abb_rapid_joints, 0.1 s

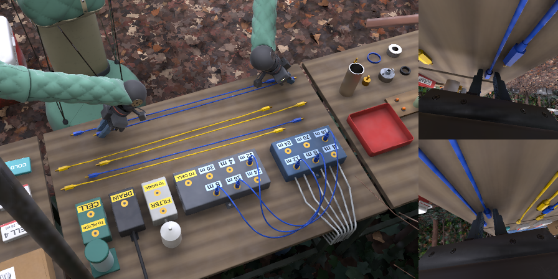R joints 101 17 -124 106 -86 98 3, 651 -85 16, -9 -64 -77, 99 -14 0, 21. L joints 72 68 -87 100 -135 95 -63, 751 637 16, 9 64 -77, -99 13 0, 24. Torso joints 578. Camera 1548 -171 1305, -46 27 -85, 47 88 2
T_ROB_R: MoveAbsJ [100.7,17.5,-123.7,106.4,-86.3,97.8,3.2], vmax, fine, tool0;
T_ROB_R: g_MoveTo 20.8;
T_ROB_L: MoveAbsJ [72.3,68.3,-87.4,99.9,-135.3,95.3,-62.6], vmax, fine, tool0;
T_ROB_L: g_MoveTo 23.7;
Set_torso [577.5];

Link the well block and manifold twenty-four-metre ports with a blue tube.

T_ROB_R: MoveAbsJ [100.5,17.5,-123.7,106.3,-86.3,97.7,3.1], vmax, fine, tool0;
T_ROB_L: MoveAbsJ [72.2,68.2,-87.5,99.8,-135.2,95.2,-62.6], vmax, fine, tool0;
T_ROB_L: g_MoveTo 23.8;
